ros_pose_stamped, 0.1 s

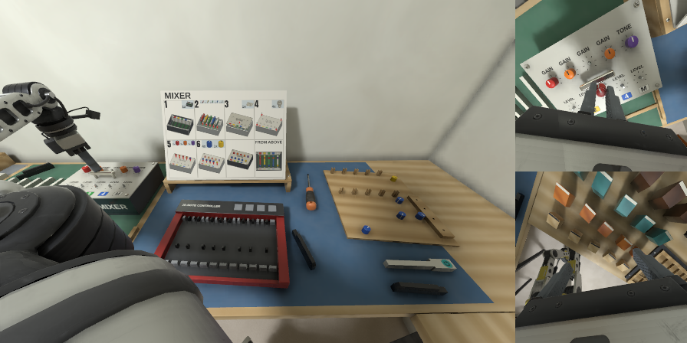R 293 -407 247, 0 0 -100, 0 -100 0, 110. L 113 730 144, 10 -1 -99, 2 -100 1, 18. Base. Head 40 37. Camera 106 56 456, 61 51 -60, 64 -77 0
right_pose: {position: {x: 0.2926, y: -0.4067, z: 0.2473}, orientation: {x: -1.000, y: 0.000, z: 0.000, w: 0.000}}
right_gripper: {position: 0.1100}
left_pose: {position: {x: 0.1131, y: 0.7299, z: 0.1442}, orientation: {x: 0.999, y: 0.008, z: 0.052, w: 0.004}}
left_gripper: {position: 0.0176}
base: {forward: 0.0000, left: 0.0000, turn_left: 0.000}
head: {pan: 0.699, tilt: 0.650}

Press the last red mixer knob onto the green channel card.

right_pose: {position: {x: 0.2928, y: -0.4071, z: 0.2471}, orientation: {x: -1.000, y: 0.000, z: 0.000, w: 0.000}}
left_pose: {position: {x: 0.1386, y: 0.7577, z: 0.1427}, orientation: {x: 0.999, y: 0.001, z: 0.050, w: 0.000}}
left_gripper: {position: 0.0000}
